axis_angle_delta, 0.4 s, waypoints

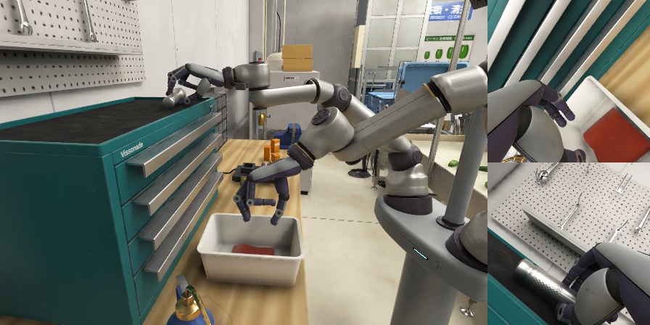R 841 -144 377, 75 -3 -67, 67 -1 75, 22, tips 16 33 136, 24 72 138, 6 72 137, -11 27 71. L 640 151 135, 18 24 -95, -95 28 -11, 46, tips 16 -20 136, 25 -83 137, 6 -82 138, -11 -30 88. Camera 747 703 464, -12 -94 -33, -99 12 -1

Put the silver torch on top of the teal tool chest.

right position: 0.1 0.1 0.2; gripper: 1.0; thumb: 0.0 -0.1 0.0; index: 0.0 0.1 0.0; middle: 0.0 0.1 0.0; ring: 0.0 0.0 0.0
left position: 0.0 0.0 0.0; gripper: 4.6; thumb: 0.0 0.0 0.0; index: 0.0 0.0 0.0; middle: 0.0 0.0 0.0; ring: 0.0 0.0 0.0
